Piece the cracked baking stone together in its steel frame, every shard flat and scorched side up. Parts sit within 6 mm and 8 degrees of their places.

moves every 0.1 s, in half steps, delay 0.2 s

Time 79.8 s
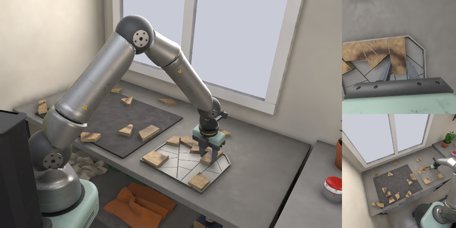C528 R546669485513598516578500438040e479549449

hold
hold
hold
R500492500
R500478500
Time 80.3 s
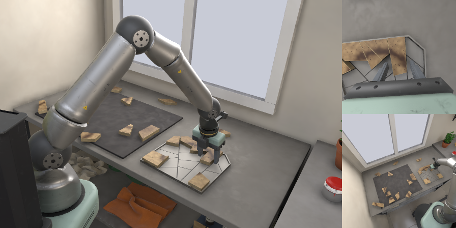C528 R546669485513598516578500438059e479549449

R495458506
R484444515499500501500
R464442530499498504500
R441452546497498506500
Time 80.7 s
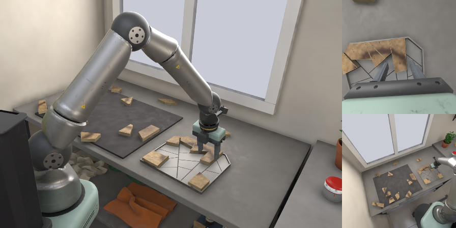C528 R545663486513598516578500438059e476547448

R427468558496498507500
R420482563493498507500
R419492564493500507500
R418498566493500507500
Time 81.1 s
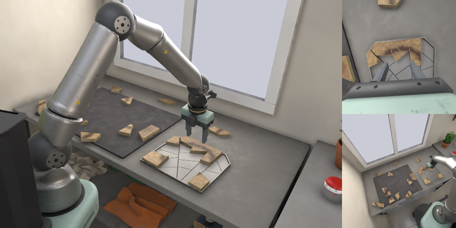C528 R532654496508599514579502439059e466542450

R418500566493498507500
R419500564492498506500
R419502564493498505500
R421504565493498505500
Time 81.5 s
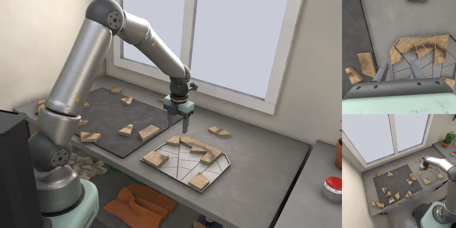C528 R514653511503600508580502439059e459541456

R425506561492500503500
R431510554493500502500
R445518542496498502500
R463526531496500502500
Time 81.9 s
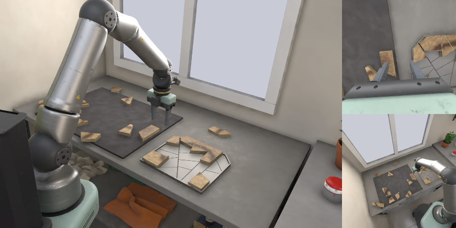C528 R497654524501600502580501440059e453542463

R480528519
R490524507
R497516500
hold
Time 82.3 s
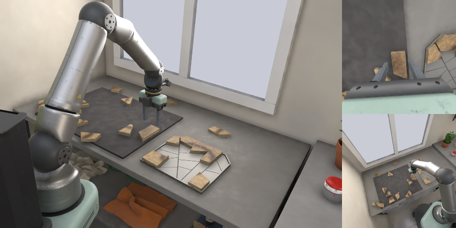C528 R490659530500600500580500440059e451545470

hold
R501500499
hold
hold
R500510500500498500500
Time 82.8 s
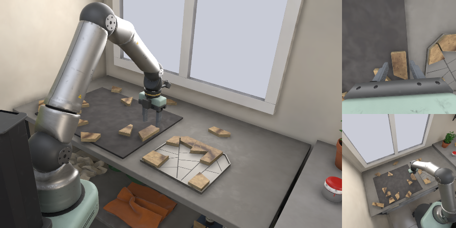C528 R489661530500600500580500440059e451546470

R500522500
R499530499
R499530499
R500522500
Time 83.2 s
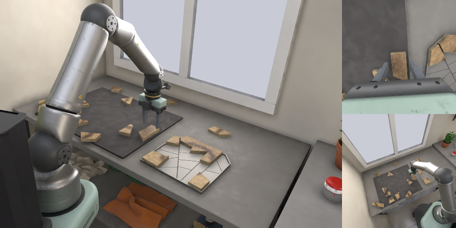C528 R490663530500600500580500441059e452547471

R500516500
hold
R500502500
hold
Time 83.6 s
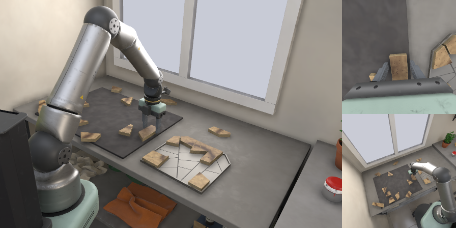C528 R489668530500600500580500440059e453549474

hold
R500500500500500500460
R500500500500500500460
R500500500500500500460
R500500500500500500490
